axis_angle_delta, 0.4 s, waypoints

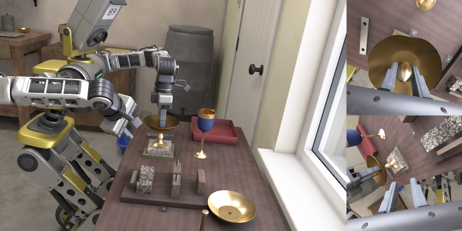R 305 -333 168, 28 63 -73, -30 -66 -69, 26. L 387 -152 129, 0 0 -100, 19 -98 0, 28. Base. Camera 430 -1142 550, 0 93 -37, 100 4 9

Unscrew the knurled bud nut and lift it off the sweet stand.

right position: 0.0 0.0 0.0
left position: 0.0 0.0 0.0; rotation: 0.01 -0.01 1.00 51.5; gripper: 0.0
base: 0.0 0.0 0.0
